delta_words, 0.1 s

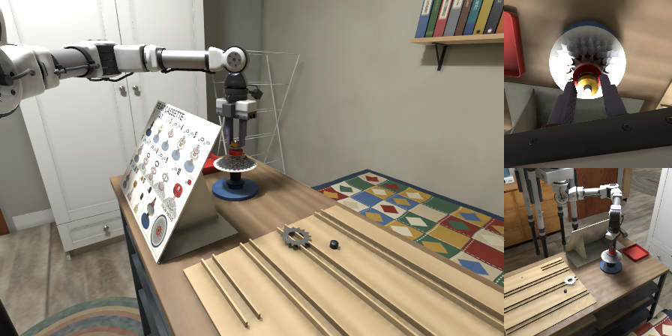R -41 212 730, 0 100 0, 84 0 -54, 33. Base. Camera 377, 1 38 93, 100 -3 0

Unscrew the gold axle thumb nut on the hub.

R cw 21 B500500500
